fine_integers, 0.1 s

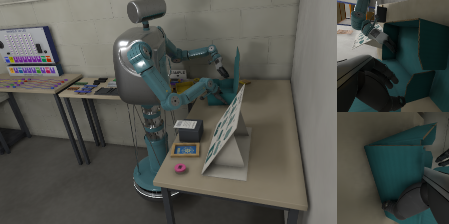R 504 20 22, 66 -13 -74, 1 99 -16, 3, tips 19 37 123, 21 56 124, 4 55 123. L 519 282 104, 64 -13 -76, 16 99 -4, 29, tips 15 -25 124, 21 -69 125, 4 -69 125. Base. Camera 462 -1526 811, -19 86 -47, 98 16 -12
50390,2025,2151,-592,24105,-1998,338,1860,3734,12326,2105,5621,12434,412,5524,12344,51945,28167,10427,1784,24284,-1175,2915,1501,-2466,12411,2136,-6886,12547,364,-6876,12497,0,0,0

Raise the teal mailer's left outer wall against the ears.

50429,533,1385,-658,23825,-2051,0,1852,5987,11377,2028,4267,11837,425,5075,12128,50870,27826,10082,464,24804,-2438,2985,1516,-2410,12413,2133,-6880,12548,368,-6904,12496,-11,-8,-3
